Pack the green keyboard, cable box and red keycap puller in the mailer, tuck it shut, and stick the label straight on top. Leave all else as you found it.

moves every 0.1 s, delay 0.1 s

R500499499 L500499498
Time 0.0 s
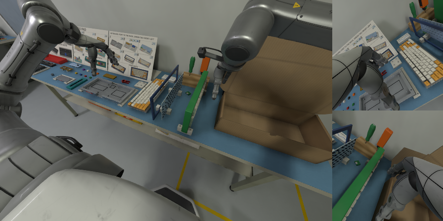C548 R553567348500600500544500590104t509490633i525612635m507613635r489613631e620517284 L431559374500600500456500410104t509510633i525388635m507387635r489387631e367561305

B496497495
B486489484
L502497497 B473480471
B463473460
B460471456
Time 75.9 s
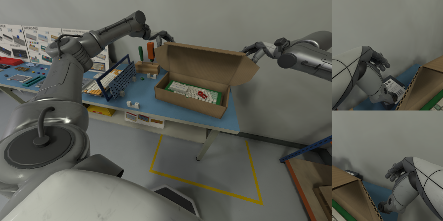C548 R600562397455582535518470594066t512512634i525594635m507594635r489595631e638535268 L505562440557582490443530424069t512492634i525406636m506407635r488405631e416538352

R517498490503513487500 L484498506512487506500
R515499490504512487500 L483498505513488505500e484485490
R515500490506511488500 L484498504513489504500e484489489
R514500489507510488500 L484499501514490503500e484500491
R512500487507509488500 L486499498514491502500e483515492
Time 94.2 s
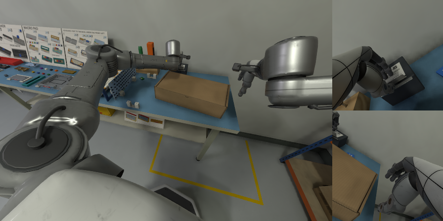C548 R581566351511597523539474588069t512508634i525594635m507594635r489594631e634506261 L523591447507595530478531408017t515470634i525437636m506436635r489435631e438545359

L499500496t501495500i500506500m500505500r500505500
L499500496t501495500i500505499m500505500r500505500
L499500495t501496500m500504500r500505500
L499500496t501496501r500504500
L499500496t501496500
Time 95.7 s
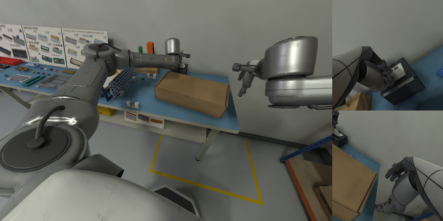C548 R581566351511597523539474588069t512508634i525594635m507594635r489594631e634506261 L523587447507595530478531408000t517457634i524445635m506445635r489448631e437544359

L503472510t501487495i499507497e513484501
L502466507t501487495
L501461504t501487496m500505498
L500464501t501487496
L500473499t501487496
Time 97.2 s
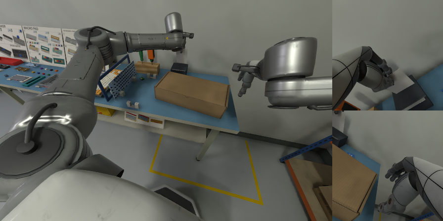C548 R581567351511597523539474588069t512508634i525594635m507594635r489594631e634506261 L526564444511594532471534410000t517458634i525444635m507444636r489448631e436532358

L524498457504507498500t500503500i500497500m500497500r500496500
L532498462503504499500t499508499i500492500m500492500r500491500
L536498465503502499500t498512499i500489500m500489500r500488500
L537498466503501498500t498515499i500488501m500488500r500490500e525504505
L533499466504500498500t497517499i500488501m500488500r500489501e524503504
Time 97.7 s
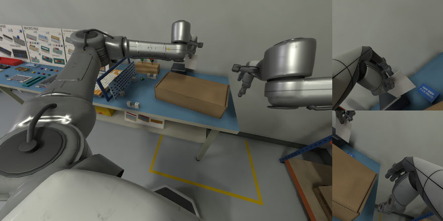C548 R581567351511597523539474588069t512508634i525594635m507594635r489594631e634506261 L540563423517591538463542417014t516466634i525436635m507436636r489438630e435534358

L519501468503500498500t497517499i500489500m500489500r500488501
L505505470502500499500t497517499i500489500m500489500r500487501
L494511473500500500500t498516499i500489500m500489500r500487500
L491515476497500502500t498514499i500489500m500489500r500487500
R500499499 L490517478495500503500t498510499i499492500m500492500r500490500
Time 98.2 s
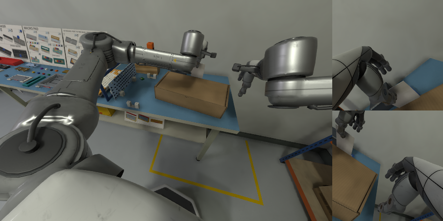C548 R581566351511597523539474588069t512508634i525594635m507594635r489594631e634506261 L548565408519589542464546419059t512492632i525418636m507417636r489418632e439536359

L490518479494500503500t499505500
L491518480493500503500t500500501i500498500e496500499
L492518481492500503500t501496501
L495513487494500503500t501494501
L498508493496500503500t501494500
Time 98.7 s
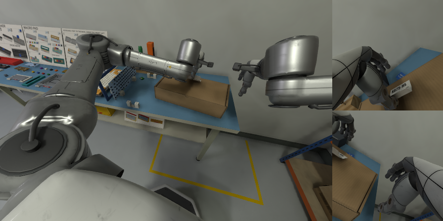C548 R581566351511597523539474588069t512508634i525594635m507594635r489594631e634505261 L543575397515593532462536414074t510500633i525410636m507409636r488409632e436537359

L500504497497500502500t501494500
Lt501495500
hold
Lt500498501
Lt500498501
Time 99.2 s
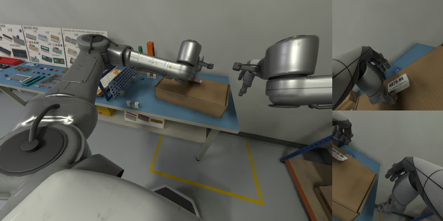C548 R581566351511597523539474588069t512508634i525594635m507594635r489594631e634505261 L543578395513595528461531413065t512491633i525409636m507409636r488409632e436537359

hold
hold
L499499500
hold
Lt500501500
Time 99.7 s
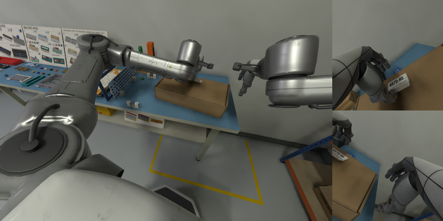C548 R581566351511597523539474588069t512508634i525594635m507594635r489594631e634505261 L543578395513595528461531413064t512489634i525409636m507409636r488409632e436537359

hold
hold
Lt500501500
hold
L500499498t500501500
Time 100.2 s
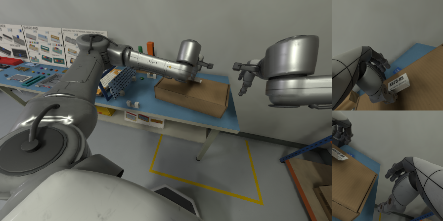C548 R581566351511597523539474588069t512508634i525594635m507594635r489594631e634505261 L543578395513595528461531413064t512490634i525409636m507409636r488409632e436537359

L500499496500498500500
L499501494499497500500t500501500
L499504493497498501500
L498508492494500503500
L496512491491500504500
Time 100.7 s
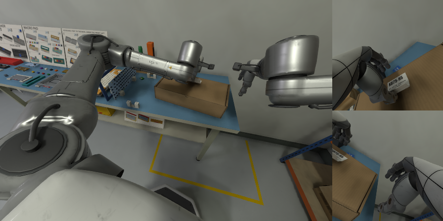C548 R581566351511597523539474588069t512508634i525594635m507594635r489594631e634505261 L542579393512596526464529411065t512491634i525409636m507409636r488409632e437537359

L496514492488500506500
L497514494485500507500
L499512497484500507500
L500511498484500507500e511492501
L499508498486501505500e509495501
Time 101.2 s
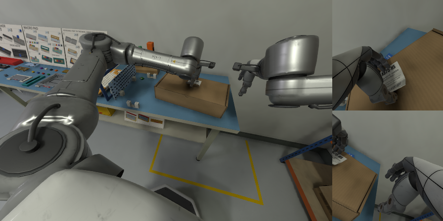C548 R581566351511597523539474588069t512508634i525594635m507594635r489594631e634505261 L541586389501600503462504408065t512491634i525409636m507409636r488409632e440536359

L498504496490500502500e504500501
L494503490493500498500e495504500
L490504484495500495500t500495500i500502500m500502500e483505498
L487503480497500495500t501490500i499505500m500504500
L487504477499500497500t500491500m500505500
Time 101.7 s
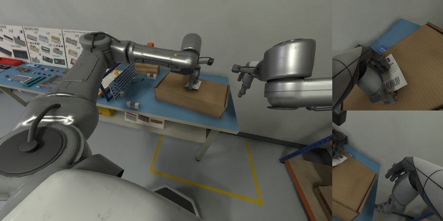C548 R581567351511597523539474588069t512508634i525594635m507594635r489594631e634506261 L539589385501599486461488409066t512490634i525410636m507407635r488409632e438535359

L488503475t500502500i500498500m500501501
L489502475t499506500
L488502475
L488503475
L490503478
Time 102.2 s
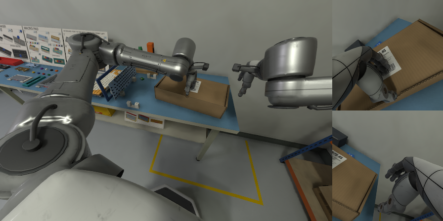C548 R581566351511597523539474588069t512508634i525594635m507594635r489594631e634506261 L533590373504599487461489409063t512488634i525410636m507409635r488409632e430536357

L492502482m499500501
L495496488
L497486492e500487498
L493474500500500500500m500501500e494482496
L484466509503500500500e484482493
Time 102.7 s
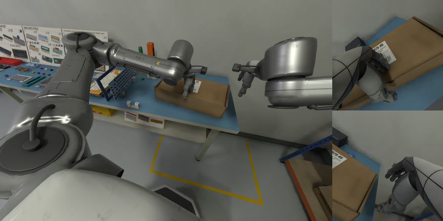C548 R581566351511597523539474588069t512508634i525594635m507594635r489594631e634506261 L530588366504599486461488409064t512489634i525410636m506409636r488409632e428533356

L475468518506500499500e474485489
L469477526509500498500e468491486
L466483532510500498500
L464486533510500498500
L464486533510500498500
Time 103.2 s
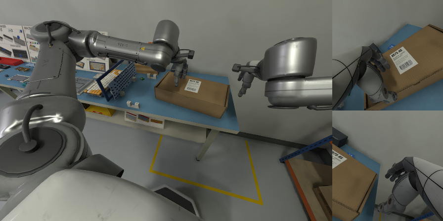C548 R581567351511597523539474588069t512508634i525594635m507594635r489594631e634506261 L517574377506600498461500408063t512489634i525410636m506409636r488409632e413527350

L465485532511500498500
L465486532511500498500
L465486532510500498500
L469487528509500498500
L476490522508500499500e483496486
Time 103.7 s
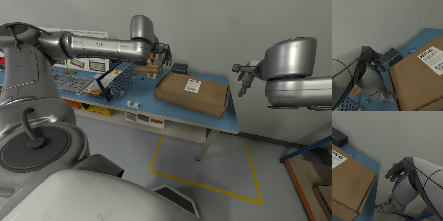C548 R581567351511597523539474588069t512508634i525594635m507594635r489594631e634506261 L498567396510598516461519410063t512489634i525410636m506409636r488409632e396526339

L485493513505500499500
L494497505
L499499500
hold
hold
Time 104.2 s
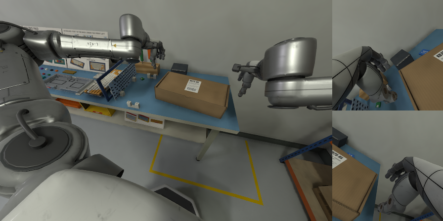C548 R581567351511597523539474588069t512508634i525594635m507594635r489594631e634506261 L490564403511597523461526412063t512489634i525410636m506409636r488409632e391525334

hold
hold
L501499498
hold
hold
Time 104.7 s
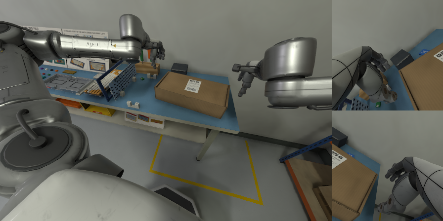C548 R581567351511597523539474588069t512508634i525594635m507594635r489594631e634506261 L491564403511597523461526412063t512489634i525410636m506409636r488409632e391525334

hold
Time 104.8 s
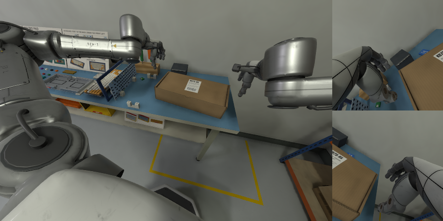C548 R581567351511597523539474588069t512508634i525594635m507594635r489594631e634506261 L491564403511597523461526412063t512489634i525410636m506409636r488409632e391525334

hold
hold
hold
hold
hold
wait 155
done
